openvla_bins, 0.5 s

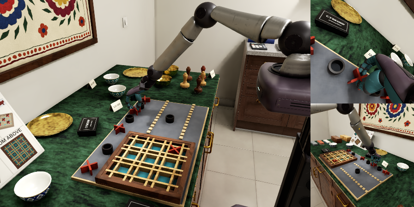R -112 23 1252, 1 89 45, -94 -15 31, 20, tips 15 28 124, 24 64 125, 7 63 125, -10 40 65, -21 39 59. Base. Camera 643, -1 -89 -46

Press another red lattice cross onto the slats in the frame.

136 111 79 128 128 128 8 129 133 126 128 124 127 127 124 127 128 128 125 129 129 126 128 128 128
